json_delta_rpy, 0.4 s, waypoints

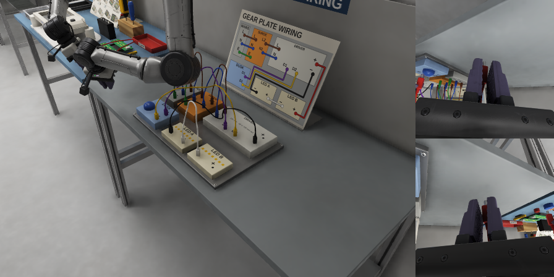R -153 -47 130, 35 30 -89, -64 77 0, 11. L -153 159 129, 35 -29 -89, 65 76 0, 11. Base. Camera -531 -1132 714, 48 62 -62, 78 -62 -1

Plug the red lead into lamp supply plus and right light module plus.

{"right": {"position": {"x": -0.3, "y": -1.1, "z": 2.0}, "grip": 0.00}, "left": {"position": {"x": 0.2, "y": -0.5, "z": 3.0}, "grip": 0.00}, "base": {"forward": 0.1, "left": 0.0, "turn_left": 0.0}}
